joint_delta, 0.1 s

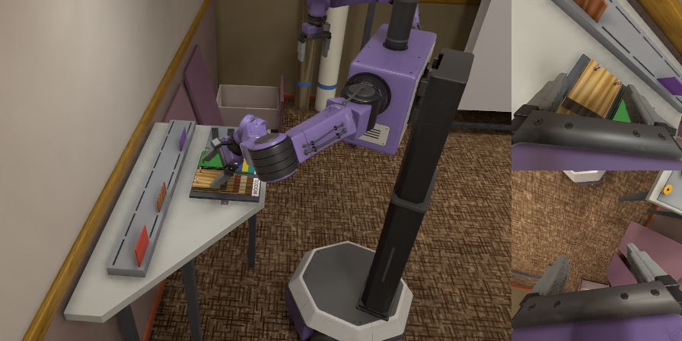R joints 156 73 35 129 75 105 -128, 383 -291 257, 0 0 -100, 62 79 0, 94. L joints 91 74 61 130 -127 -81 -30, 473 313 82, 57 24 -78, 68 -68 29, 94. Torso joints 776. Base. Camera -114 1199 935, 34 -70 -63, -89 -45 2

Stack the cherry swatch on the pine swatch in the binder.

L487551521492460543787500 B500500500
